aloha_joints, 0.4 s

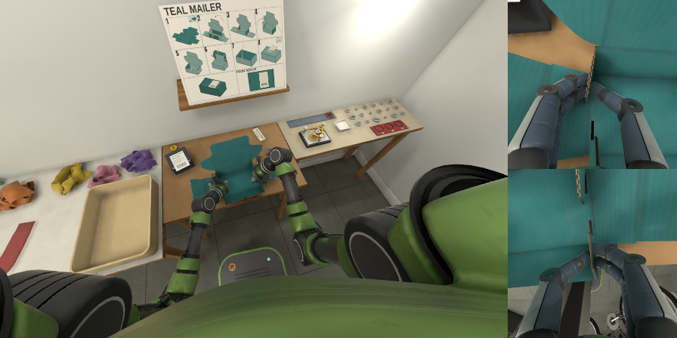R joints -4 2 104 41 -100 94, 485 -122 67, 11 1 -99, 13 -99 0, 0, tips 0 -6 144, 12 7 145, -12 9 147. L joints -15 -13 103 37 -37 74, 541 96 45, 76 10 -64, 13 -99 -1, 0, tips 0 2 143, 12 -11 147, -12 -12 148. Torso joints 661. Base. Camera 97 -13 851, 51 -10 -86, -19 -98 0
[-0.267, -0.233, 1.792, 0.644, -0.650, 1.290, 0.00, 0.000, 0.002, 0.143, 0.012, -0.011, 0.147, -0.012, -0.012, 0.148, -0.066, 0.036, 1.819, 0.714, -1.742, 1.638, 0.00, 0.000, -0.006, 0.144, 0.012, 0.007, 0.145, -0.012, 0.009, 0.147, 0.661, 0.000, 0.000, 0.000]

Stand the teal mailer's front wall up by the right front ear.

[-0.274, -0.224, 1.780, 0.617, -0.648, 1.346, 0.00, 0.000, -0.009, 0.138, 0.012, -0.003, 0.145, -0.012, 0.006, 0.141, -0.065, 0.098, 1.713, 0.712, -1.715, 1.582, 0.00, 0.000, 0.004, 0.140, 0.012, 0.000, 0.143, -0.012, -0.005, 0.140, 0.660, 0.000, 0.000, 0.000]
